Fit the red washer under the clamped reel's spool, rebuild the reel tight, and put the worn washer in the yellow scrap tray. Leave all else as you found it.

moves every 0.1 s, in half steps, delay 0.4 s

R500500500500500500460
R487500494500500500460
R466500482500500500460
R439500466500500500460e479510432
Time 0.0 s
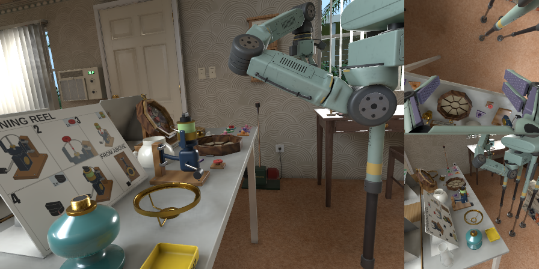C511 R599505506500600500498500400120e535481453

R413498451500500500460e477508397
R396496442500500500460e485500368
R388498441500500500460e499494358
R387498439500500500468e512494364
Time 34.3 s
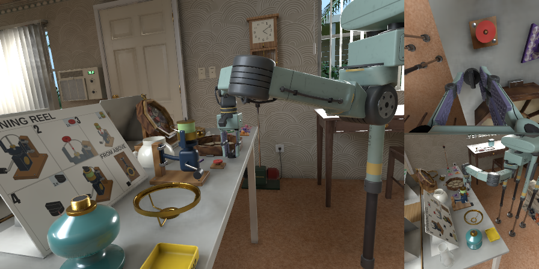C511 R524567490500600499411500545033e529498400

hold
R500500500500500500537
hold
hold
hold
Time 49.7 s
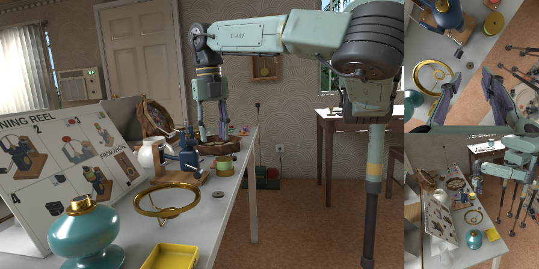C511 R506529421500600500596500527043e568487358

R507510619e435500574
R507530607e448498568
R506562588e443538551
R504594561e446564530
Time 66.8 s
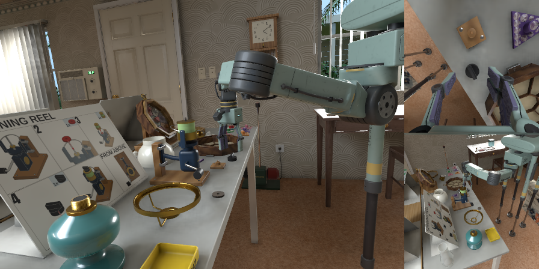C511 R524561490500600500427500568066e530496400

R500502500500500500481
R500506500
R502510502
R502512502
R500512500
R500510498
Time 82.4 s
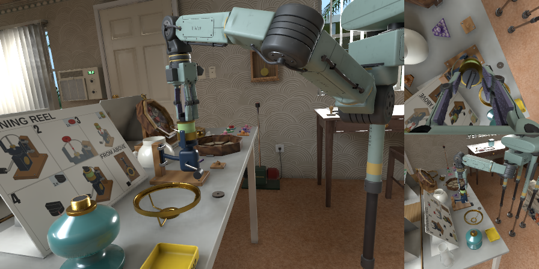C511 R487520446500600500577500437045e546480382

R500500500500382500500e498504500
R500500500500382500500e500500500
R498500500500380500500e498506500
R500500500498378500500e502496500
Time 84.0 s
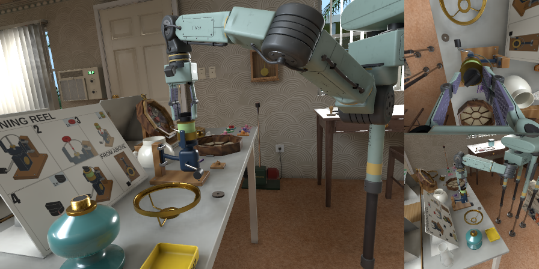C511 R486520447500600500403500523045e546480382

hold
hold
R500500500500550500484
R500500500500600500500
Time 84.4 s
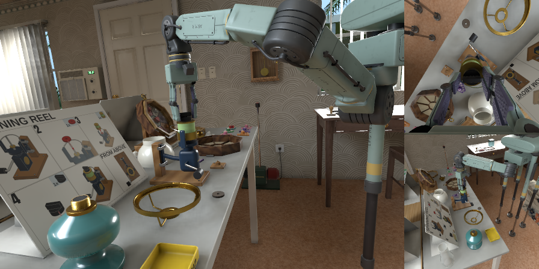C511 R486520447500600500408500461045e547479383

R500502500500620500500
R500502500500618500500e478538498
R502500500500620500500
R502500500500618500500
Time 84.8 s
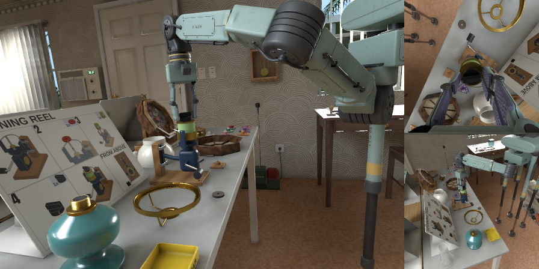C511 R486520447500600500401500484043e547479382

R504500501500620500492e489518502
R504500501500618500500e498504500
R504502501500618500500
R504502501500620500500e500500500
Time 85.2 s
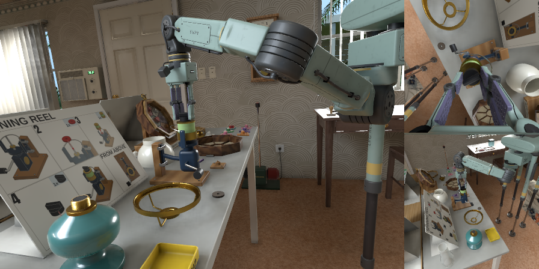C511 R486520446500600500426500567036e543487382

R504502501500620500500
R504502499500620500500e502496498
R504502499498620498500e502494500
R504502499498620498500e500500500
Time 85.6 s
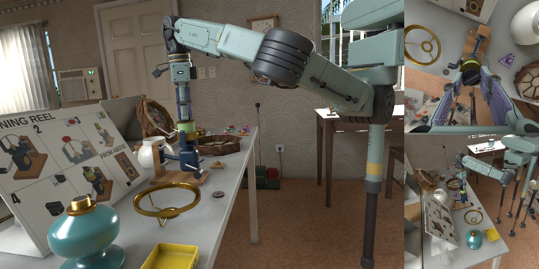C511 R486520447500600500506500600036e541490382

R504502499498620500500e502498498
R503502496500618500500
R503502496500620500500e502498498
R503502496498618500500e502496500
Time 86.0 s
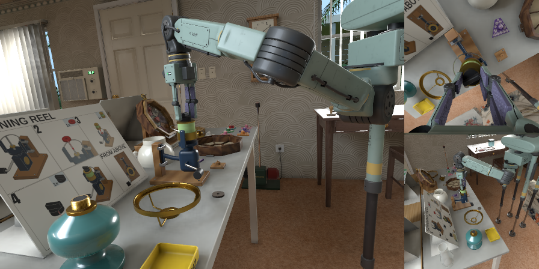C511 R486520447500600500582500558036e542489382

R502502498498618500500e500500500
R500502498500618500500e502496498
R500502498500620500500
R500502498500620500500e502500498
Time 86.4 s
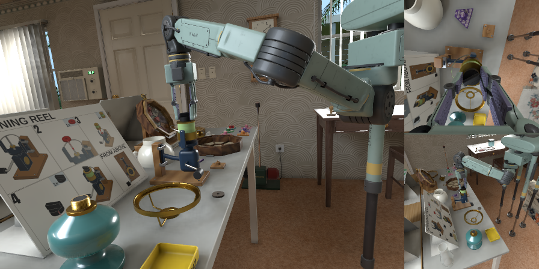C511 R486520447500600501596500472036e542490382

R500502498500618500500
R500502498500618500500e496510499
R500502498500618500500e502496498
R500502500500612500500
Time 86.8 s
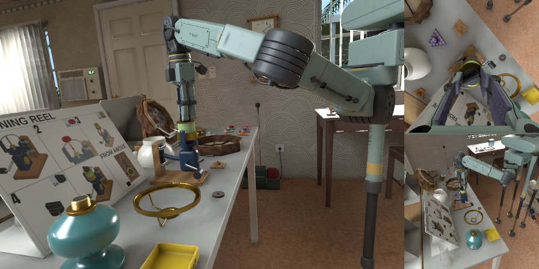C511 R487520447500600500538500408036e541490382

R500502500500570500500
R500502500500526500500
hold
hold
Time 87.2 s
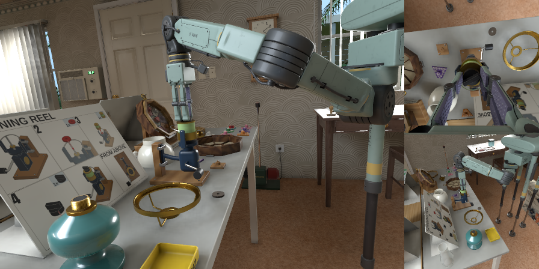C511 R487520446500600500453500412036e541490382

R500502500500450500510
R500502502500400500509e514472498
R500500500500382500500
R498500500500382500500
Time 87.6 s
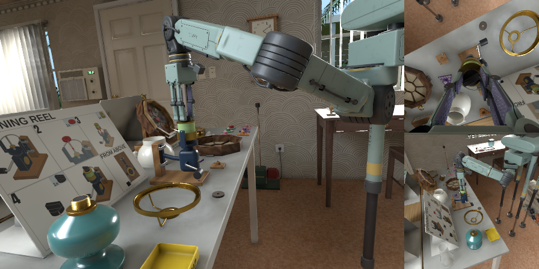C511 R487520446500600500436500423035e541491382

R498500500500382500500
R498500500500378500500
R500500498500378500500e510480502
R500498500500382500500e506488501
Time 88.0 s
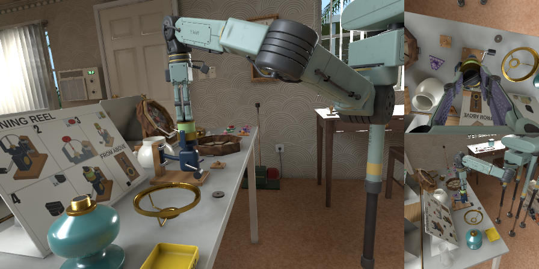C511 R487520447500600500499500400035e543487382

R500500500500382500500e500498500
R500500500500380500500e502496500
R500500500500382500500e500502500
R500500500500380500500e500498502
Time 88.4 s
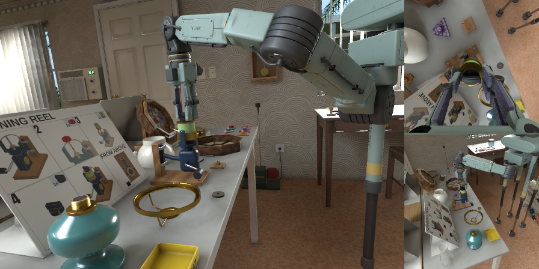C511 R487520446500600500578500437045e546481382

R500500500500380500500e498502500
R500500500498380500500e500498502
R500500500500380500500e496506501
R500500500500382500500
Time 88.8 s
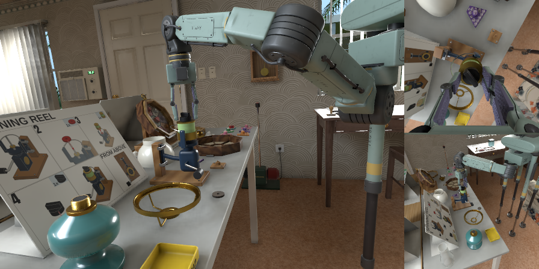C511 R486520446500600500598500521045e546481382

R500500500500380500500e498502500
R500498500500382500500
R500500500500382500500e498504500
R500500500498382500500e500500500
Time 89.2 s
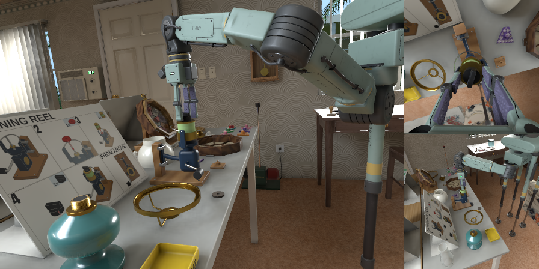C511 R486520447500600500544500590045e546481382

R500500500500382500500e498504500
R500498500500380500500e502496500
R500500500500380500500e498502500
R500500500500382500500
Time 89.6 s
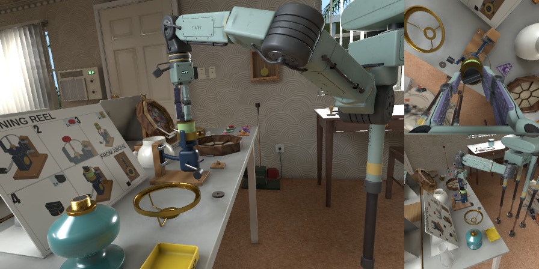C511 R487520446500600500458500591045e546480382

R500502500500380500500e512478504
R500498500500388500500e509482506
R500498500500432500500
R500500500500474500500
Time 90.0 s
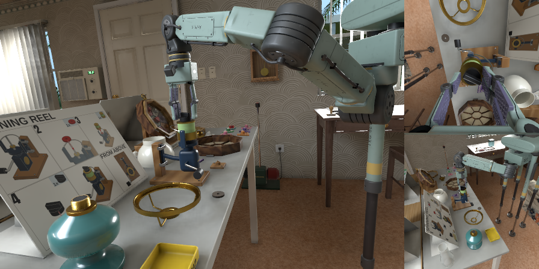C511 R486520447500600500403500525045e546480382

hold
hold
R500500500500550500484
R500500500500600500500e481536493
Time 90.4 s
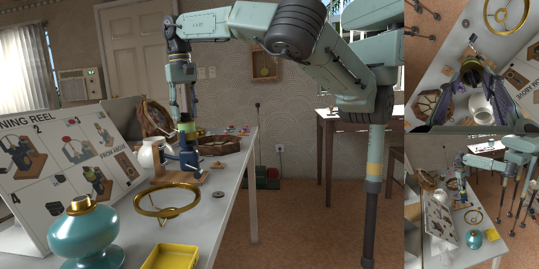C511 R486520447500600500408500461045e548477383

R500502500500618500500
R500502500500618500500
R500502500500618500500
R500502500500618500500
